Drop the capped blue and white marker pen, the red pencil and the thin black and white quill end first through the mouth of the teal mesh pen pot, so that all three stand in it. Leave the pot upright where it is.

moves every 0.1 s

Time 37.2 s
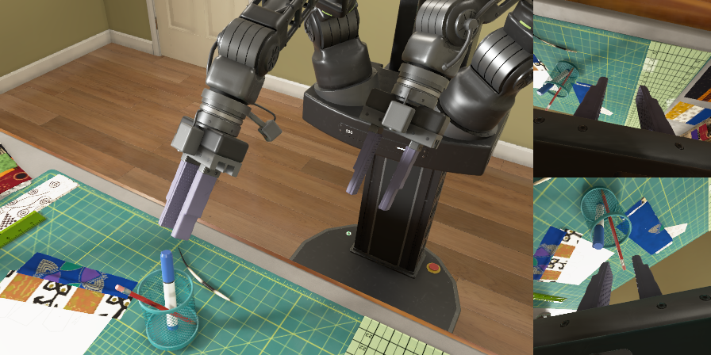C538 R466621375463578449554473420030e531553483 L536619388463584460580507440042e628535459

R500505523492521470500
R500509523494521471500
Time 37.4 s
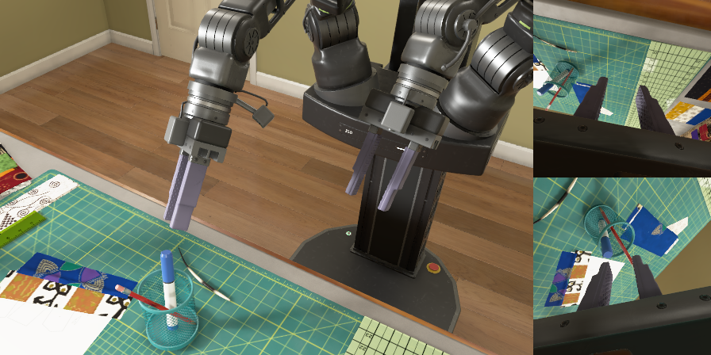C538 R466622380473582450532458415030e526551487 L536619388463584460580507440042e628535459

R499512523496521471500
R498515522497522471500
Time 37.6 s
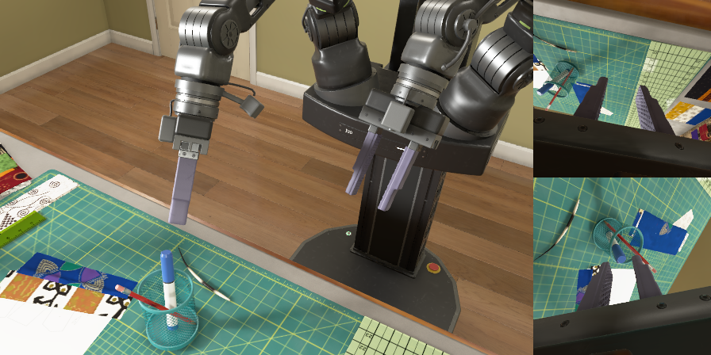C538 R466624384481585450515452413030e522550489 L536619388463584460580507440042e628535459

R497518522499522471500
R499522521501522471500
